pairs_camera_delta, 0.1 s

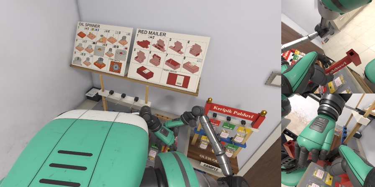R 142 244 763, -15 94 30, -93 -24 28, 3, tips 15 35 124, 24 53 125, 6 52 125, -10 43 56, -22 42 51. L 116 275 708, 2 78 62, -90 -25 35, 28, tips 15 -25 124, 24 -69 126, 7 -68 126, -10 -40 66, -21 -39 59. Base. Camera 841, 3 -81 -59

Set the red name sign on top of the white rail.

R: position x=+0 y=+0 z=+0 grip=-3 thumb thumb_x=+1 thumb_y=+21 thumb_z=-8 index index_x=-2 index_y=-10 index_z=-4 middle middle_x=-1 middle_y=-11 middle_z=-6 ring ring_x=+0 ring_y=-1 ring_z=+0 little little_x=+1 little_y=+0 little_z=+0 | L: position x=+1 y=+7 z=+6 rotation rx=+0.0 ry=+0.1 rz=-0.2 grip=+1 thumb thumb_x=+0 thumb_y=+0 thumb_z=+0 index index_x=+0 index_y=+0 index_z=+0 middle middle_x=+0 middle_y=+1 middle_z=+0 ring ring_x=+0 ring_y=+0 ring_z=-1 little little_x=+0 little_y=+0 little_z=+0 | base forward=+0 left=+0 turn_left=+0.0
